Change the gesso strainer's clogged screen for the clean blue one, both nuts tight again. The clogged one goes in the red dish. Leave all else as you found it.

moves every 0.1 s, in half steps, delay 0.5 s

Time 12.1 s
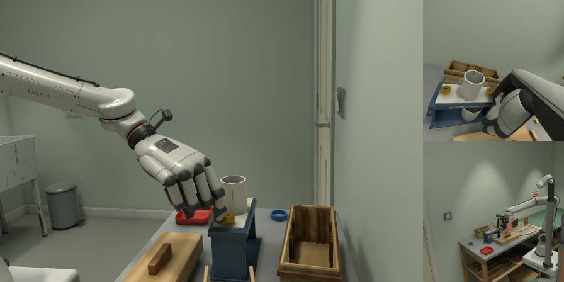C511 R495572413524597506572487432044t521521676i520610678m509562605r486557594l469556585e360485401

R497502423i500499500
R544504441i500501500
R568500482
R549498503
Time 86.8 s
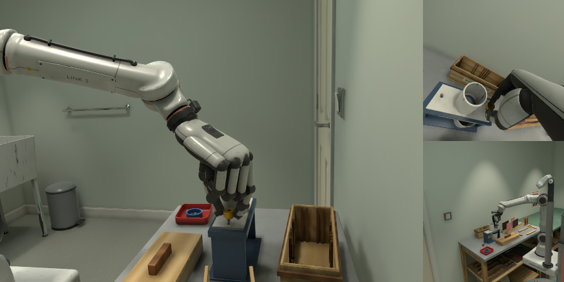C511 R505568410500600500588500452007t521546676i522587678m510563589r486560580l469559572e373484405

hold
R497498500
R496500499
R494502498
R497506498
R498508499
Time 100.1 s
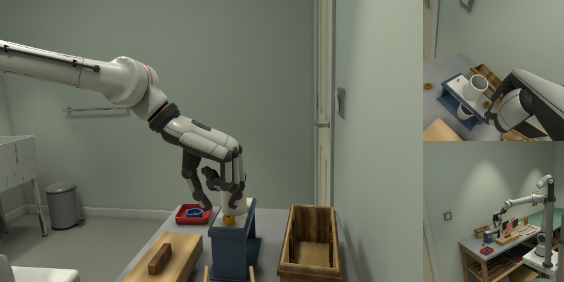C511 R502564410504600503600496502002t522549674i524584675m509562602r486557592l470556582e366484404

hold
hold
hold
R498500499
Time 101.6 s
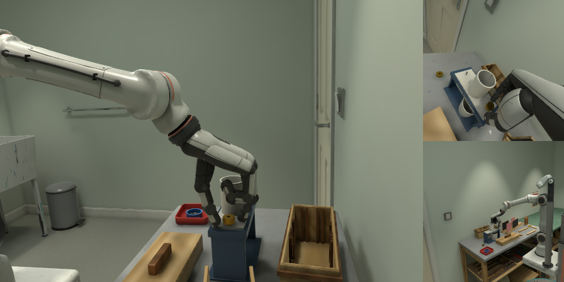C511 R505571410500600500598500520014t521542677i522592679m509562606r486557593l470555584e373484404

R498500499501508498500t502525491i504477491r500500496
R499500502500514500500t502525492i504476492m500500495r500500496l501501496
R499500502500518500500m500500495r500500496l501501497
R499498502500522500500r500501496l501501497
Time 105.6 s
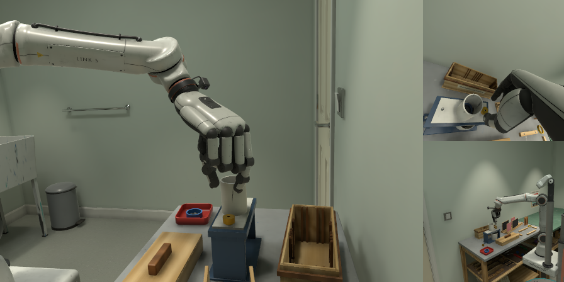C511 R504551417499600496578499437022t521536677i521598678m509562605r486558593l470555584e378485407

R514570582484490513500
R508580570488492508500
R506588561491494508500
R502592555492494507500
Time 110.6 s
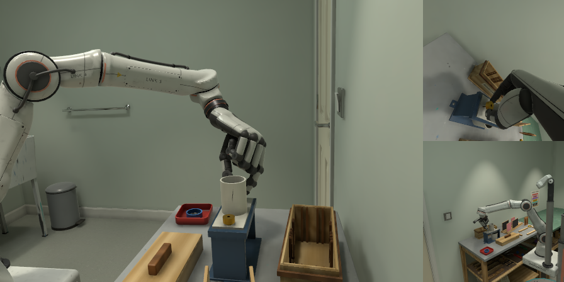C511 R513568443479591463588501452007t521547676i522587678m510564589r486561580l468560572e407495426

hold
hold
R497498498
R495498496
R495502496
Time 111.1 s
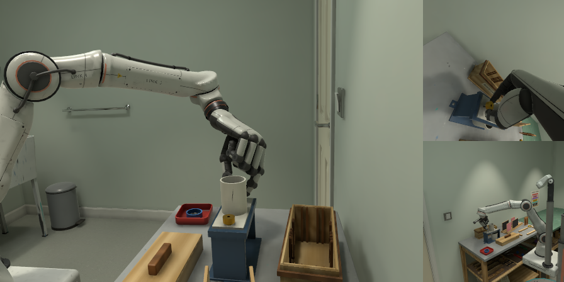C511 R513568443480590463588500452008t522547677i522588678m510563590r486560581l469559573e407495426

R497506498
R497510500
R497512500i501493498
R497510500t502507498i501491498m500501499r500501499l501500499
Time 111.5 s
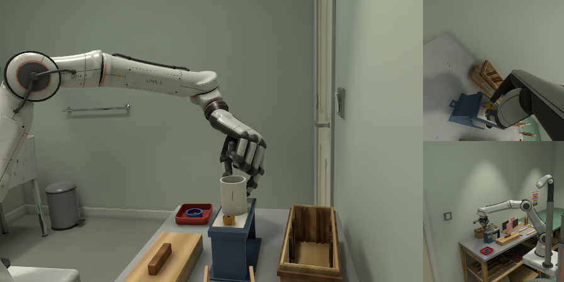C511 R513568443480590463588500452007t521547677i522588678m510563592r486560582l469559574e406495426

Rt501505498i500494498
Rt502507498
Ri501494498r500500499
R498500496t501506499
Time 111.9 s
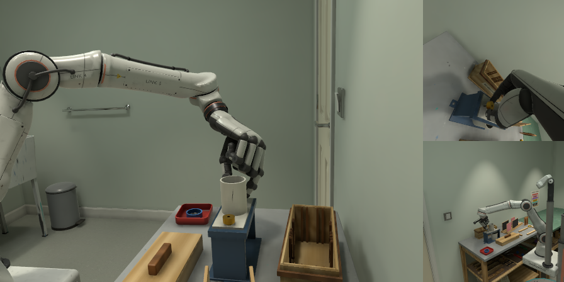C511 R513570443480591463588500452007t520547677i522588678m510563592r486560582l469559574e407495426

Rt501504499i501496499
Rt500501500i500499500r500500501
Rt500499500i500501500
Rt500499500i500502500
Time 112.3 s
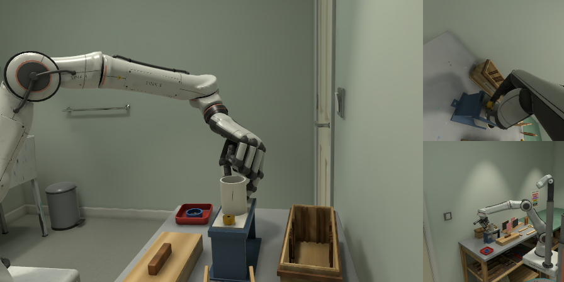C511 R513571443480590463588500452008t521547676i522588678m510564591r486561581l469559574e407495426

R497494498t500498500i499502500
R496482499500500497500t500498500i499503500r500500499
R490466503501502493500t500497500i499503500
R480452509502504481500t500491500i500508500m500498505r500498504l500498505
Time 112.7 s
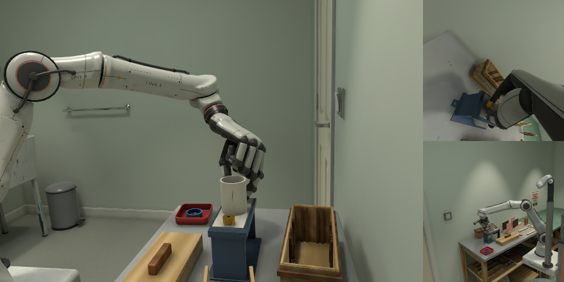C511 R513571443480591463588500452009t521546677i522588678m510564591r486560581l469559573e407495426

R470448515502506471500t500486500i500513500m500499505r500498507l500499505
R469454516503508467500t500483500i500516500m500496507r500499505l500499504
R472470516502510466500i500511500m499500509r500500503l501498504
R472488513500510467500m499500508r499500503l501498504
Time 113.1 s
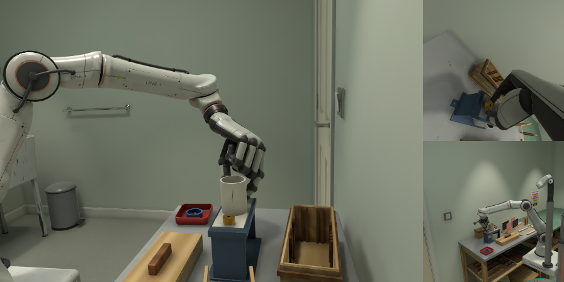C511 R512569443481591462588499452013t521543677i522591678m510564591r486560581l469559573e405494426

R471506510502510466500m499502506l501498504
R470526502502510466500r500500503l500500503
R465544495500510467500m500500501r500500503
R466564491500508474500l500501502
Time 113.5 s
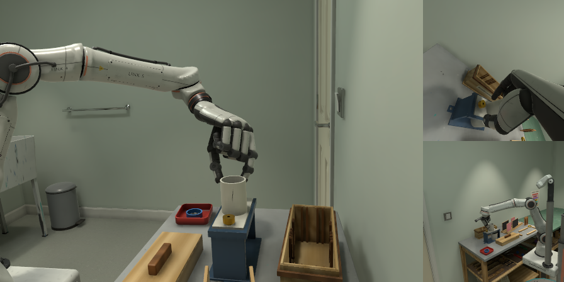C511 R508559446499594465583481448035t521527677i521606678m510560598r486558587l469557578e394490422

R473570489501504483500r500499502
R485558490502502491500
R494536495501502498500
hold
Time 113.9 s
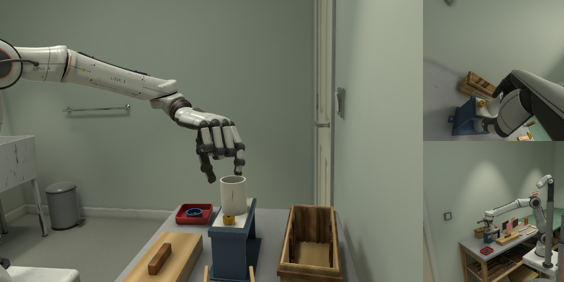C511 R503562448521591465571461442041t521524677i522609678m509562605r486558591l470555583e388488420

hold
R498498499
R498500499500500500500
hold
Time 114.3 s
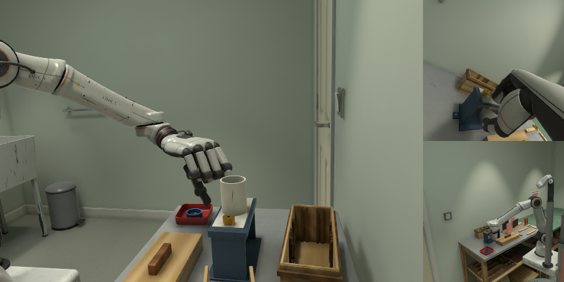C511 R499575446531588464564453440041t521523677i522609678m509562605r486557594l469556585e388488422

hold
hold
hold
R492498542t500497500i500503500
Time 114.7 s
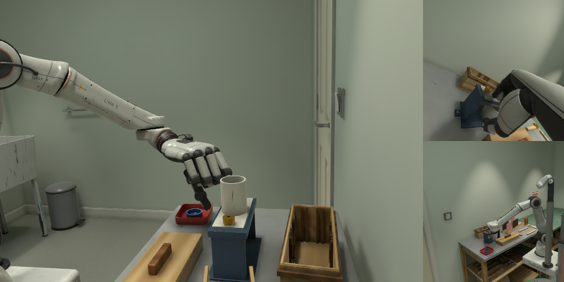C511 R499576446530588464564453439041t521523677i522609678m509562605r486557594l469556585e388488422

R495498580
R535498559
R576500504
R561500452
R517498430
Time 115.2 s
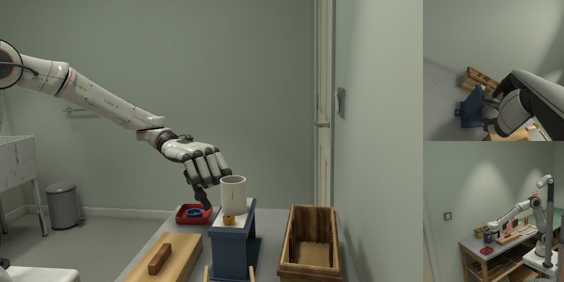C511 R499576450531588464564453439041t521523677i521610678m509562605r486557594l469556585e389489424

R467496451
R436498488i498500500
R436498542i498494500
R460498573i500488500
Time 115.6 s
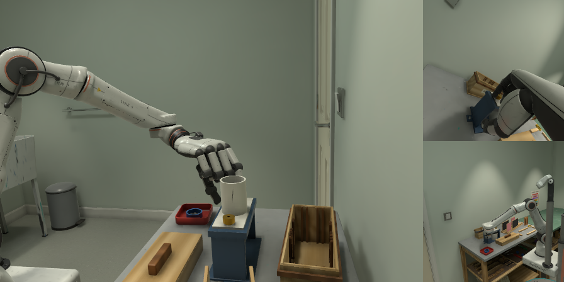C511 R509576454530588463564453439044t521521677i522611678m509562605r486557594l469556585e396492429

R525498553i502489500
R573502501i501498500
R564502451i501501500
R517498430i500502500
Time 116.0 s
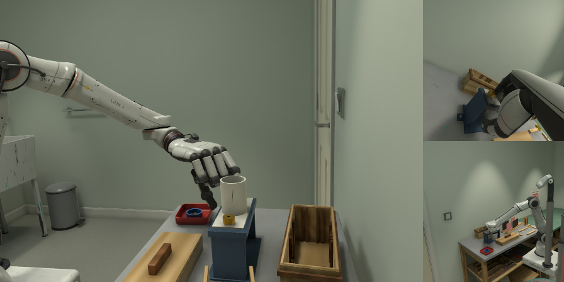C511 R500576450531588465564453439049t521521677i519619678m509562605r486557594l469556585e390489425

R467496448i499504500
R434498486
R436496542
R463498573i501490500
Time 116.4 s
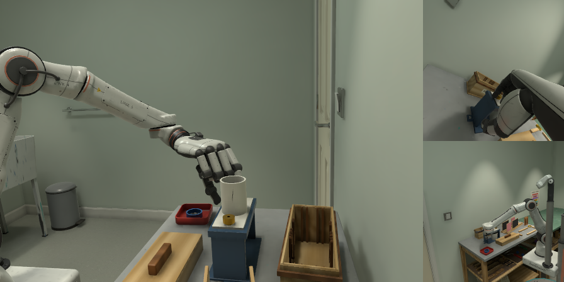C511 R509577454530588464564453439043t521520677i522609678m509562605r486557594l469556585e396492429

R525500553i502491500
R573502501i501497500
R561500452i501500500
R519498431i500502500
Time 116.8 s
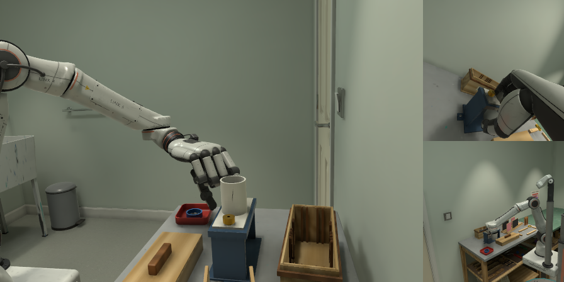C511 R500576450531588465564453439048t521521677i519618678m509562605r486557594l469556585e390489425

R469496450
R434498486i497502500
R435496540i498495500
R461498571i500489500
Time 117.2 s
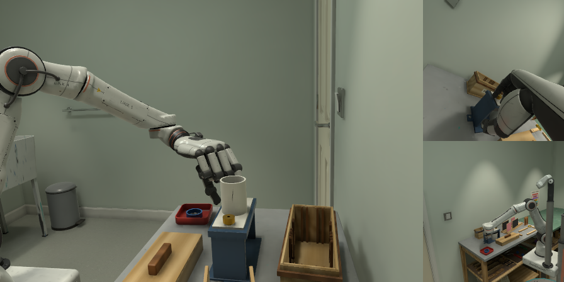C511 R509577454530588464564453439044t521520677i522609678m509562605r486557594l469556585e396492429

R525500553i503490500
R574502503i501497500
R563500453i501500500
R519498428i500502500
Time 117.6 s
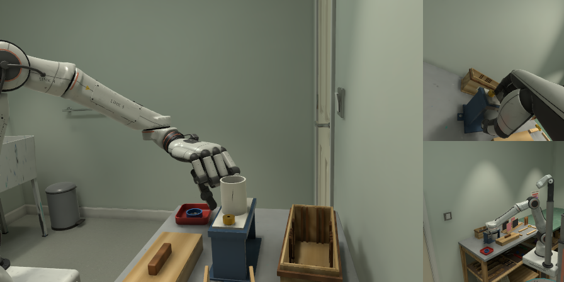C511 R500576450531588465564453439049t521521677i518619678m509562605r486557594l469556585e390489425

R467496448
R436498485
R435496540
R462498574i500489500
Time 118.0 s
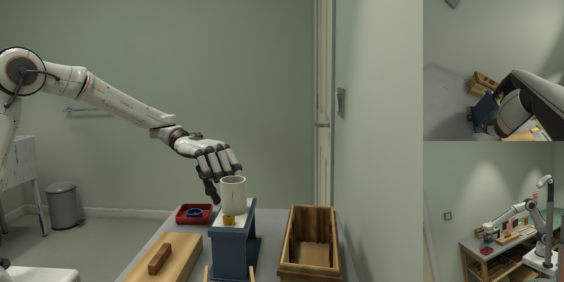C511 R509577454530588464564453439044t521520677i522609678m509562605r486557594l469556585e396492429

R525500553i502490500
R574502500i501498500
R561502452i501501500
R519498428
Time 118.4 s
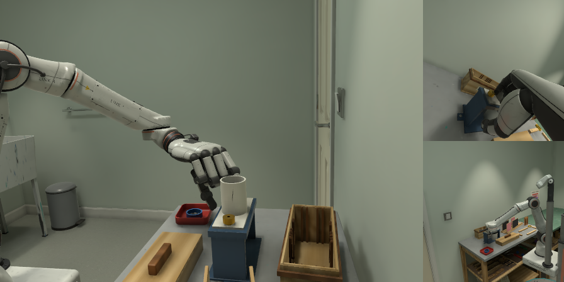C511 R500576450531588465564453439048t521521677i519619678m509562605r486557594l469556585e390489425

R462496442i499503500
R426498467
R439496493
Ri500496500
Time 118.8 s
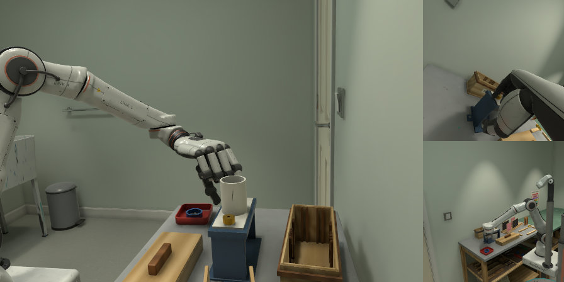C511 R509577454530588464564453440044t521520677i522609678m509562605r486557594l469556585e396492429

Ri500499500
hold
hold
hold
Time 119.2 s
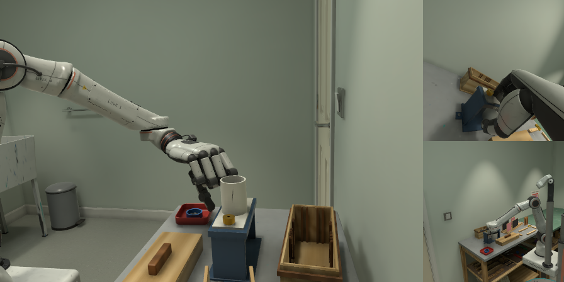C511 R499576446531588465564453440045t521520677i521613678m509562605r486557594l469556585e388488422

hold
R491500544
R492502581
R534502557
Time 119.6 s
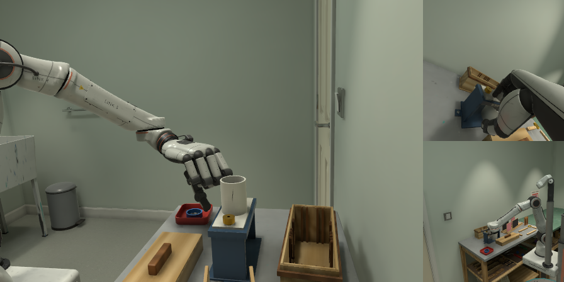C511 R499576446531588464564453439045t521520677i521612678m509562605r486557594l469556585e388488422

R576502504
R563500453
R517498430
R467496448
R434498486i498500500
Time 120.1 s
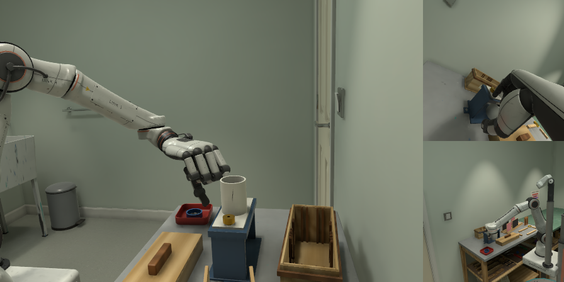C511 R501577458531588464564452440045t521520677i521612678m509562605r486557594l469556585e393491429

R436496542
R463498573i501489500
R525500553i502491500
R573502501i501498500
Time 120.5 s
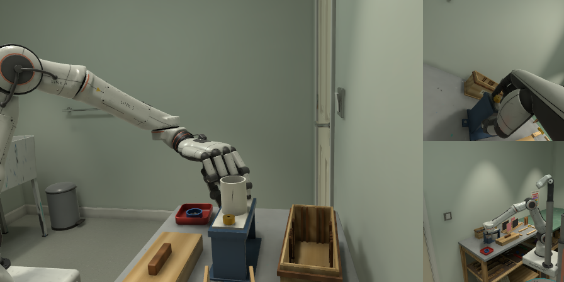C511 R507577448530588464565454440048t521520677i522617678m509562605r486557594l469556585e393490425

R563500453i500501500
R520498429i500502500
R467496448
R433498485i498501500
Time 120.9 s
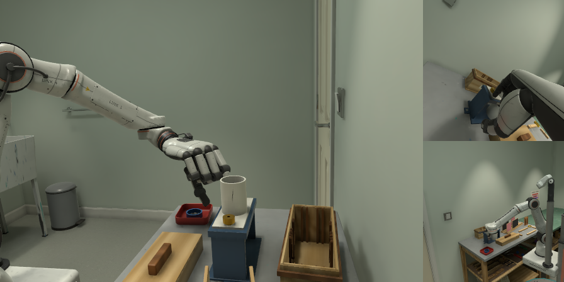C511 R501577458531588464564452440044t521520677i521610678m509562605r486557594l469556585e393491429

R433496539
R460498573i500489500
R525500553i502491500
R576502504i501498500
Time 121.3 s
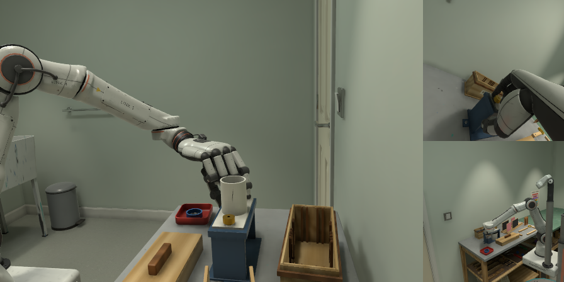C511 R507577448530588464565454440048t521520677i522617678m509562605r486557594l469556585e393490425

R566502452i501501500
R522498431
R461496443
R424496468
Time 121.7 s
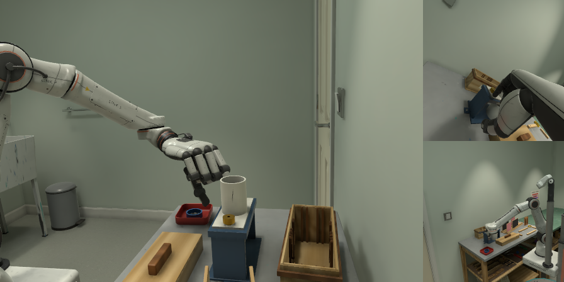C511 R501577458531588464564452440045t521520677i521611678m509562605r486557594l469556585e393491429

R439480490i498494499
R479466501499498502500i499494500
R506456505495492509500i500499500
R517450508492482514500
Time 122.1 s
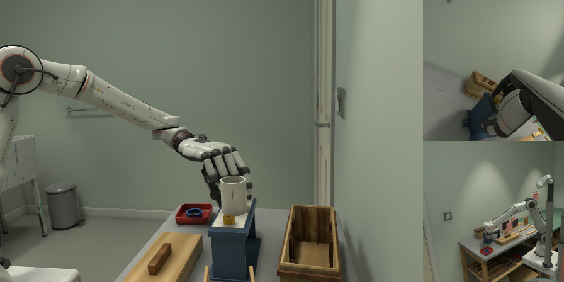C511 R507577448530588464565454440048t521520677i523618679m509562605r486557594l469556585e393490425

R520454511489474517500
R519464508488472518500t500503500i500497500
R519476502488470518500t500505500i500495500
R516484500488468518500t500505500i500495500
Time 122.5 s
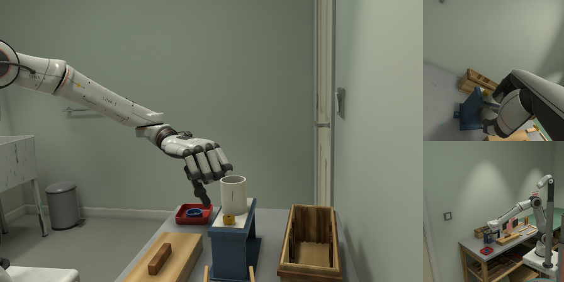C511 R500571447530588464567454442045t521520677i521611678m509562605r486557594l469556585e387487421

R514490496489468520500t500505500i500495500
R512496494491470518500t500505500i500495500
R510498490491470518500t500505500i500495500
R510502487489468520500t500505500i500495500
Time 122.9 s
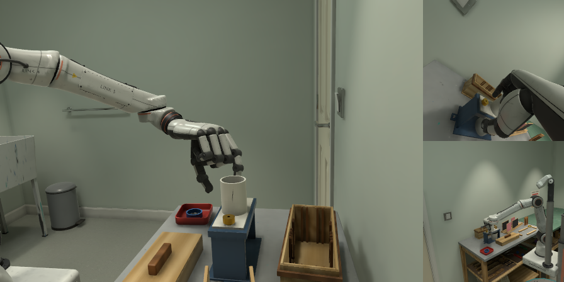C511 R504564449524589461584461462041t521523677i521609678m509562605r486557594l469556585e385486417

R511504486489468520500t500505500i500495500
R511506486489470517500t500505500i499495500
R513508487489470517500t500505500i499495500
R513512487491470518500t500505499i500494499
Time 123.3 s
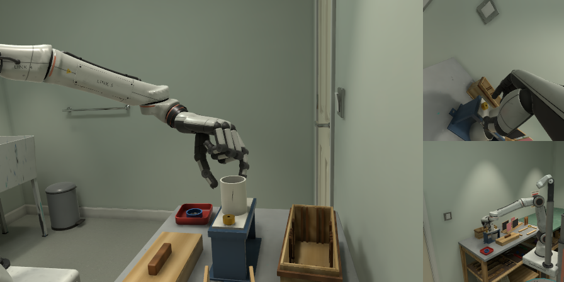C511 R507563448520589459595472485032t521529677i522603678m509562605r486557594l469556585e383486414

R514514488491472518500t502520495i503479495m500500497r500500497l501500497
R514516488492476514500t501503499i501495499m500501500r500499500l501500500
R509522492495486509500t501512497i501488497m500500498r500500498l501500498
R502524494499494504500t499490503i498511503m500500502r500500502l500500501
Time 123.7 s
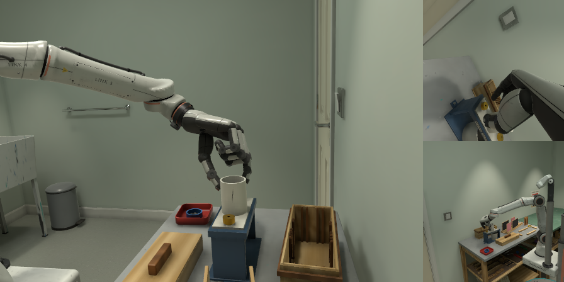C511 R510565445516588455599487510024t521535677i521598678m509561605r486557594l469556585e383486412

R498514496m500500502l500500501
R497506498t499489502i498512502
Rt500496500i499504500
Rt500499500i500501500
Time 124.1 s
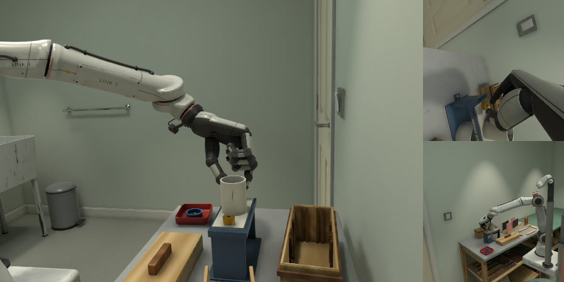C511 R513569443514586452596500527007t522545674i523586676m509562604r486557593l470556584e385486413

hold
hold
hold
hold
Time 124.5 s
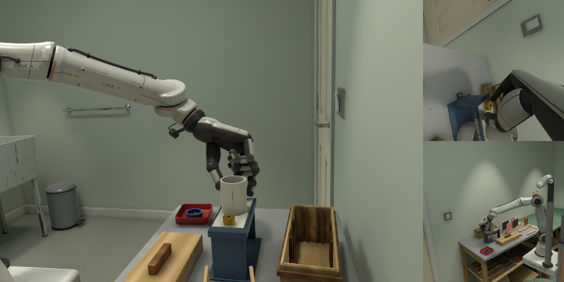C511 R513571443514586452596500528021t521537676i521596678m509562606r486557594l470556585e386486413

R498496496
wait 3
R498502499
R500506500t500503500i499497500
R500506500t500509500i500491500
Rt500505500i500494500
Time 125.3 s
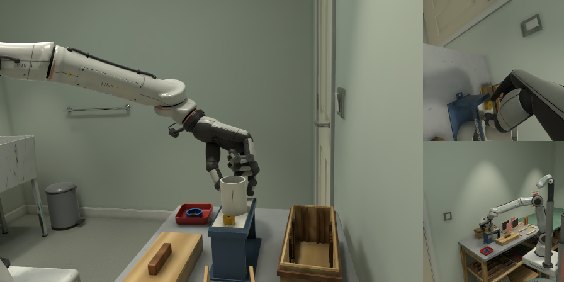C511 R513571443514587452596500528021t521537677i522596678m509562606r486557594l470556585e386486413

Rt501508498i501492498m500500498r500500499l500500499
Rt502515496i503485495m500499495r500500496l501500496
Rt502519495i503482494
R498498499500502500500t502515496i502487496m500500495r500500496l501501496
R500498500500516500500t502517495i502485495m500500495r500500496l501501496
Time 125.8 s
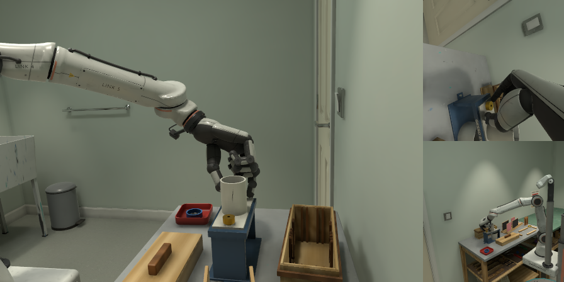C511 R513572443514587452596500528013t521542677i521591679m509562606r486557594l470556585e386486413

R503498500500530500500t502515496i502486496r500500496
R503498500500538500500t502516495i502485495m500500496r500501496l500501497
R504500498500540500500t503519494i502483494m500500496r500501496l500501497
R504500498500540500500t504517495i502486496m500500496r500501496l500501497
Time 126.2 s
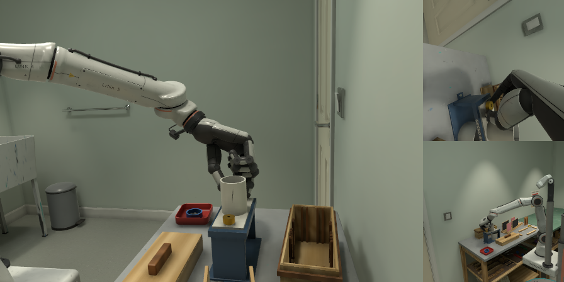C511 R513572443514587452596500528006t521546676i523586677m509561601r486557590l470556581e386486413

R502498497500540500500t506515496i502489497m500500496r499501496l500501497
R502498497497540500500t507518495i502487496m500501496l500501497
R502500497499540502500t507520494i502484495r499502498l500501498
R504500501499538502500t507522493i503483494m500502498
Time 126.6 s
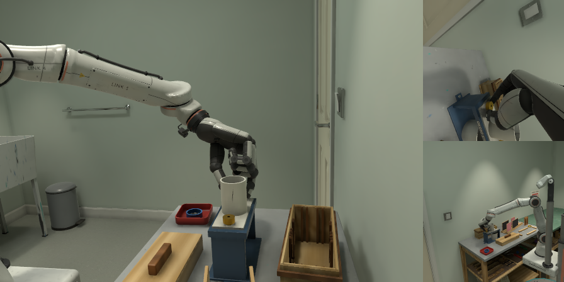C511 R513572444503587451600500506006t519546676i523585677m509562596r486557585l470557577e393489418

R506500499499538502500t507523493i503482494r500502499
R506500499499540502500t508524492r500502499
R504500501499538502500t509524492i502484494
R503500502499522502500
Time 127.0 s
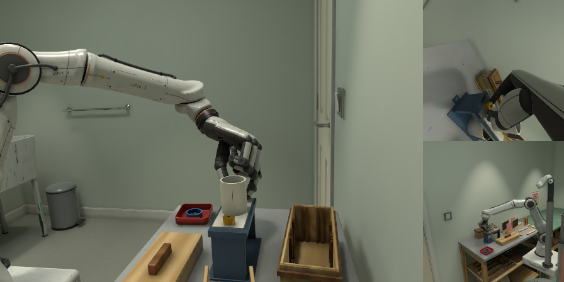C511 R513572443489587452597499476006t519546676i523584677m509563590r486558581l469559573e403493425

R502500504499508502500t512524492i502486495
hold
R500498503t514524492
R498498499500500500500
